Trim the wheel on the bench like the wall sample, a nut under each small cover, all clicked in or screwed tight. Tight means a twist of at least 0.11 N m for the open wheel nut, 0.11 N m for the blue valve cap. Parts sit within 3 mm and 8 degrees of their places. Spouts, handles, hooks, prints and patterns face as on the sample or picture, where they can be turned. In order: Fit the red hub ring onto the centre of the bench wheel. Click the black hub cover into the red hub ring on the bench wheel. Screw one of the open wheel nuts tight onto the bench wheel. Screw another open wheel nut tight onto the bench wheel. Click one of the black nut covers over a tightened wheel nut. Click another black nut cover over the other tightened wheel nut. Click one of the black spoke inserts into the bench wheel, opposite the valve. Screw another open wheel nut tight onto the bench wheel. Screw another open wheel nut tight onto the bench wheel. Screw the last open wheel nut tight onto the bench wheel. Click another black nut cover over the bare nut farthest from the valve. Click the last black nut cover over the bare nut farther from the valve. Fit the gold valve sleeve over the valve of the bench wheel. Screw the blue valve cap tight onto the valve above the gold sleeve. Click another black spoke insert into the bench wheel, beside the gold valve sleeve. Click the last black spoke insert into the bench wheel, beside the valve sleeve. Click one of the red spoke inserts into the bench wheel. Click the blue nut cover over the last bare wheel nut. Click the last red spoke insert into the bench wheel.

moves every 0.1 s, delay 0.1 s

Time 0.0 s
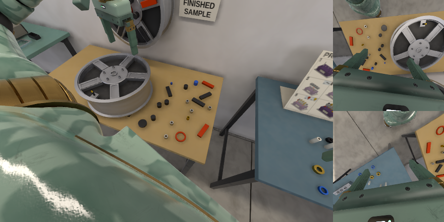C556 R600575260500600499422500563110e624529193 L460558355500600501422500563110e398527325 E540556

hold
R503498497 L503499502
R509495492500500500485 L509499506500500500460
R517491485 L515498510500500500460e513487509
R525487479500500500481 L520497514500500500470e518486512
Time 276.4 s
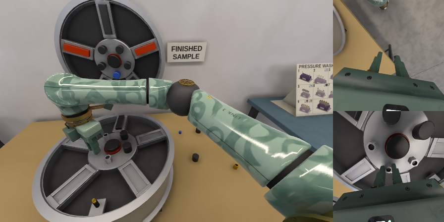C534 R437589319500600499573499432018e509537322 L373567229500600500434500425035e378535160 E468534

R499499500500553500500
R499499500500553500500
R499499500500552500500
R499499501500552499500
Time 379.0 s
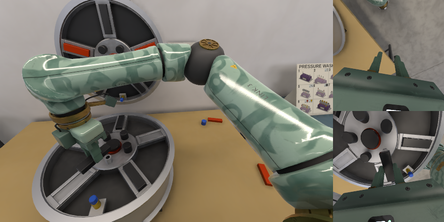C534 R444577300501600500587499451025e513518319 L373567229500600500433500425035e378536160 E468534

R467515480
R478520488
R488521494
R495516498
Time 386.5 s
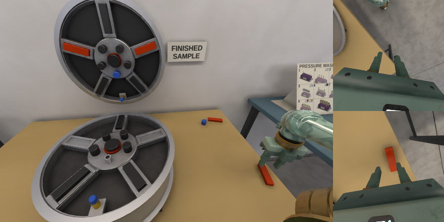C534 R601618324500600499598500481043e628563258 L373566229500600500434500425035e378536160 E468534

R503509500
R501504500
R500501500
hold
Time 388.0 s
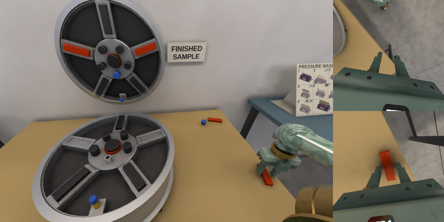C534 R601630323501600499598499481043e626569256 L373567229500600500433500425035e378536160 E468534

hold
hold
R500500500501500500460
R500500500501500500460
R500500499500500500468
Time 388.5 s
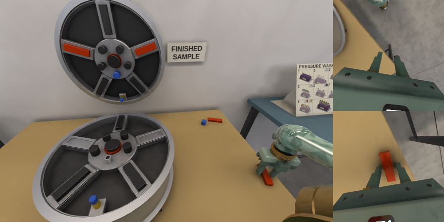C534 R601630323500600499598499481025e626569256 L373567229500600500433500425035e378536160 E468534

hold
hold
hold
R500490500
R498480500
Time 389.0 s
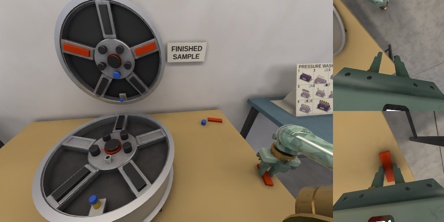C534 R601629323501600499598499481025e626568256 L373567229500600500433500425035e378536160 E468534

R489471502500503500500e505484507
R478465503500507500500e505482514
R465468505499510500500e504480526
R456474507499511501500
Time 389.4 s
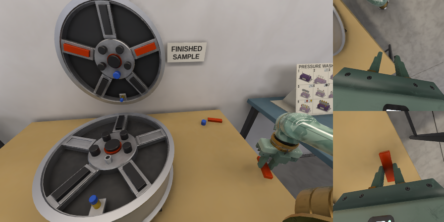C534 R592615324501600499596499472025e628560262 L373567229500600500433500425035e378536160 E468534

R451478508500511501500
R450480507500511501500
R450481507500511500500
R450482508500511500500
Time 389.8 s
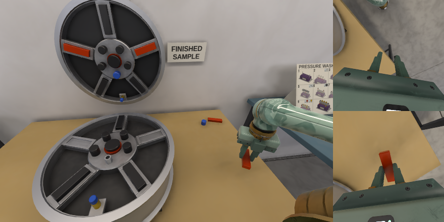C534 R570606328501600499590499456025e625550282 L373567229500600500433500425035e378536160 E468534

R450482508500512501500
R450481507500512501500
R450480507500511501500
R450481508500511501500
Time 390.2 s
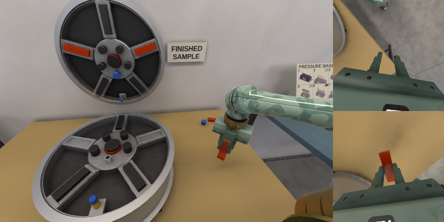C534 R548598331501600499581499441025e614544303 L373567229500600500433500425035e378536160 E468534

R450481508500511500500e464482542
R451481507500511500500e459479538
R451481507500512500500
R450481508500512501500
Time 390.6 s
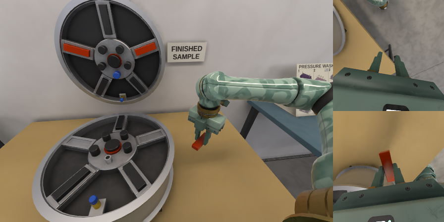C534 R526590334501600499569498428025e596535320 L373567229500600500433500425035e378536160 E468534

R450482508501511501500
R450484507501511501500
R449486507500511501500
R449490508500511501500
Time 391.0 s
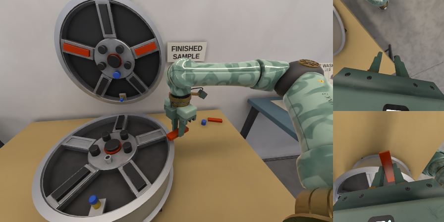C534 R503583337501600499556499417025e574527329 L373567229500600500433500425035e378536160 E468534

R453496508500510501500
R460502507501509501500
R471509505501506501500
R482514504500504500500
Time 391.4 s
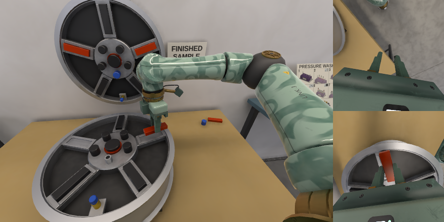C534 R485584339501600499544499410025e556525332 L373567229500600500433500425035e378536160 E468534

R492514502
R498510501
R501504500501500501500
R501501500
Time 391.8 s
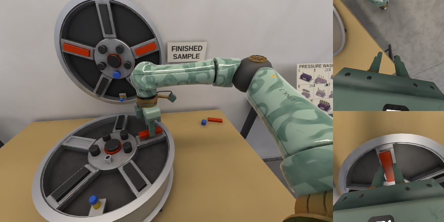C534 R482588340501600499543499410025e554527333 L373567229500600500433500425035e378536160 E468534

hold
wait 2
R501499499
hold
hold
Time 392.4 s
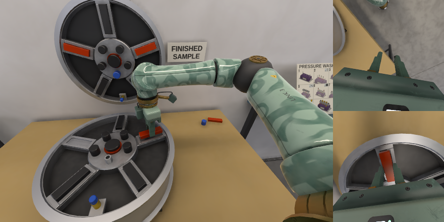C534 R482588340500600499543499410025e554527333 L373567229500600500433500425035e378536160 E468534

hold
R500501500
R500503500
R501504500
R501504499
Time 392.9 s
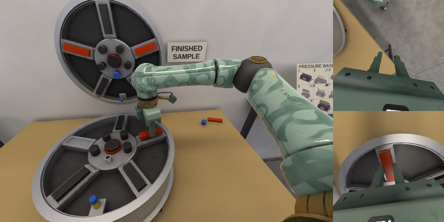C534 R482589340500600499543499410025e554528333 L373567229500600500433500425035e378536160 E468534

R500504499
R500505500
R500505500
R501504500
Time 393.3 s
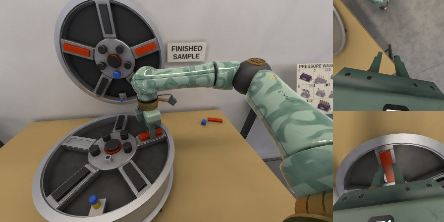C534 R482591340500600499543499410025e554529333 L373567229500600500433500425035e378536160 E468534

R501504499
R501506499
R501508500
R501510500
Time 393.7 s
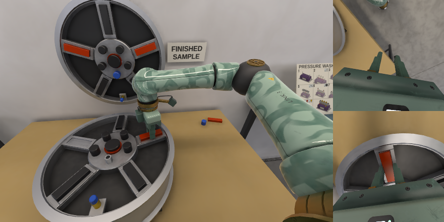C534 R482592340500600500543500410025e554530334 L373567229500600500433500425035e378536160 E468534

R501511500
R501511500
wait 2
R501507500
R501504500
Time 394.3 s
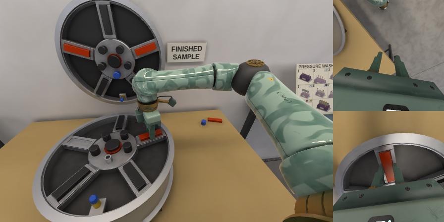C534 R482592340500600500543500410025e554530334 L373567229500600500433500425035e378536160 E468534

R501501500
R501498500
R501497500
hold
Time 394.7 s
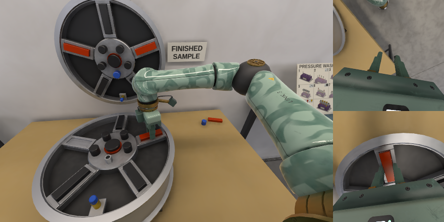C534 R482592340500600499543499410025e554529333 L373567229500600500433500425035e378536160 E468534

hold
R501498500500500500510
R501498500500500500509
R501499499
R500499499
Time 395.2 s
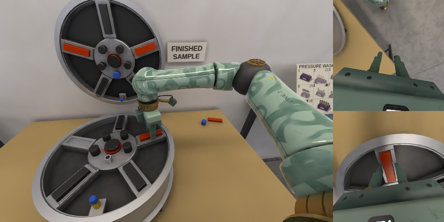C534 R483591340500600500543500410034e554529333 L373567229500600500433500425035e378536160 E468534

R500493499
R502485498
R508477492
R514472485
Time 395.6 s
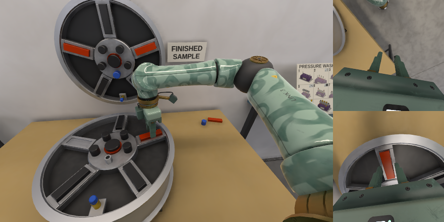C534 R484585339500600500543500410034e556526332 L373567229500600500433500425035e378536160 E468534

R518471479
R521472477e520479491
R521476478
R519480480
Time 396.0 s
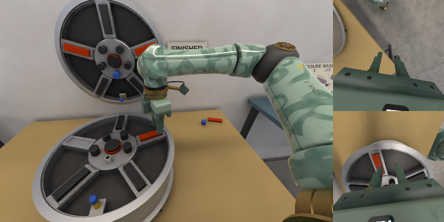C534 R492574330500600500543500410034e565518329 L373567229500600500433500425035e378536160 E468534

R515485483
R511489487
R507495492
R503500497
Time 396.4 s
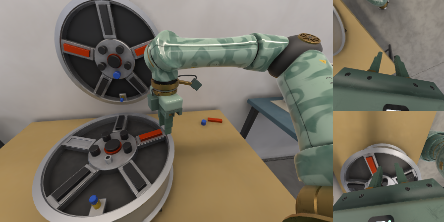C534 R497569324500600500543500410034e570515327 L373567229500600500433500425035e378536160 E468534

hold
hold
hold
B500500501
B503496510
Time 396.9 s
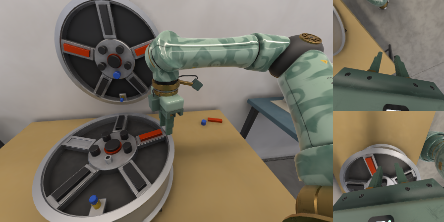C534 R497569324500600500543500410034e570515327 L373567229500600500433500425035e378536160 E468534

B508489527
B513482544
R501501501 B517478555
B518477559
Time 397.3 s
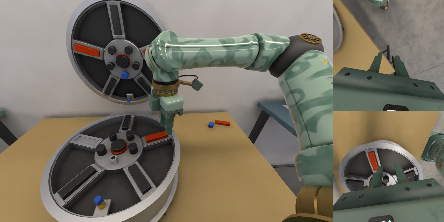C534 R497569324500600500543500410034e567515330 L373567229500600500433500425035e380536159 E468534

B517479555
B514483544
B508489527
B503496510
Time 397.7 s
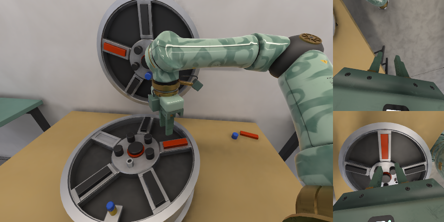C534 R498569324500600499543499410034e569515327 L373567229500600500433500425035e379536159 E468534

hold
hold
hold
hold
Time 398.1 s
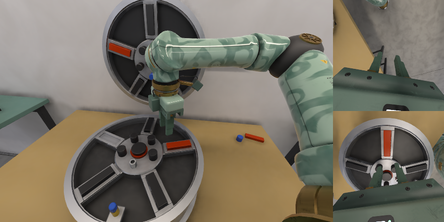C534 R498569324500600500543499410034e570515327 L373567229500600500433500425035e378536160 E468534

hold
hold
R508503503500499500500
R517507507500498500503
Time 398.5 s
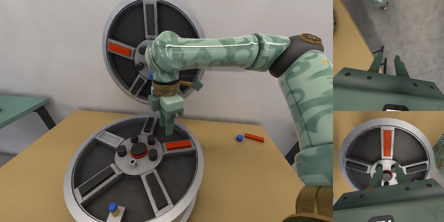C534 R499570325500600500543499410034e571516327 L373567229500600500433500425035e378536160 E468534

R527512512500496500500
R536516516500494500500
R541518519500494500500
R544519520500494500500
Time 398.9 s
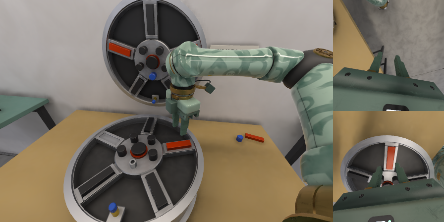C534 R513577332500600499550499413037e585525324 L373567229500600500433500425035e378536160 E468534

R544519521500493500500
R544519520501493499504
R544519520501494499500
R544520521500494500500
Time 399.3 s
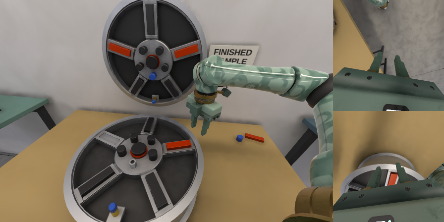C534 R533585341500600499558500419041e601535317 L373567229500600500433500425035e378536160 E468534

R544520521500493500500
R544519520501493499500
R544519520501494499500
R544519520500494500504
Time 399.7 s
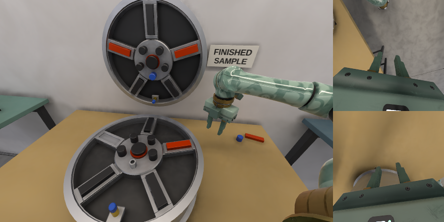C534 R552594350500600499566499425041e611542308 L373567229500600500433500425035e378536160 E468534

R544519521500494500500
R544519521501493500504
R544519521501493500500
R543519521501494500500
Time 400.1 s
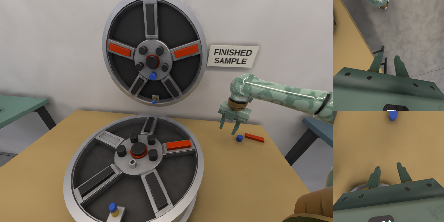C534 R572603360499600499574500433046e615544302 L373567229500600500433500425035e378536160 E468534

R543520521501494499500
R542520520500494499500
R537520518501494500500
R531520516501495500500
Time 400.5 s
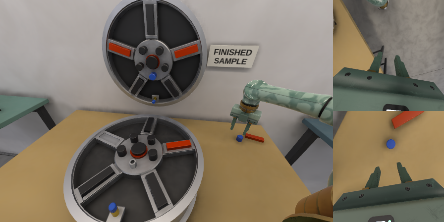C534 R590612368500600499580499440046e615545302 L373567229500600500433500425035e378536160 E468534

R523519512501496500500
R514517508
R506513504501499500500
R501509502
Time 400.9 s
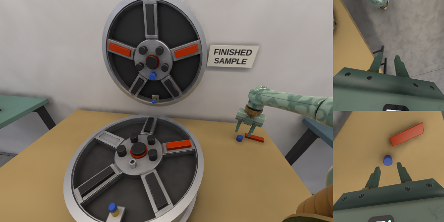C534 R598620372500600499582500443046e613546304 L373567229500600500433500425035e378536160 E468534

R499504501
hold
hold
hold
hold
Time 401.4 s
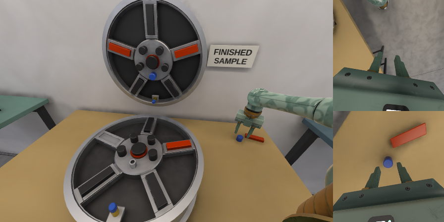C534 R598621372500600499582500443046e613546305 L373567229500600500433500425035e378536160 E468534

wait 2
R501507501
R501514502
R501516501
R500514500
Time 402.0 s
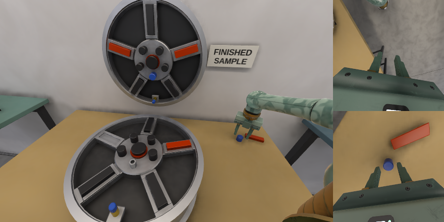C534 R598626373500600499582500443046e612546306 L373567229500600500433500425035e378536160 E468534

R500510500
R500506500
R500503500
hold
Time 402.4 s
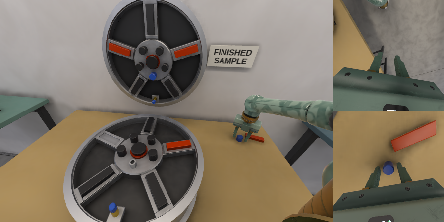C534 R598630373500600499582500443046e611547308 L373567229500600500433500425035e378536160 E468534

hold
R500499499500500500460
R500499500500500500460
R500499500500500500465
hold
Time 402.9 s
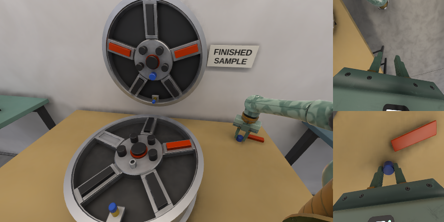C534 R598630373500600499582500443029e611547308 L373567229500600500433500425035e378536160 E468534

hold
hold
R500491500
R499480499
R492469494500497500500
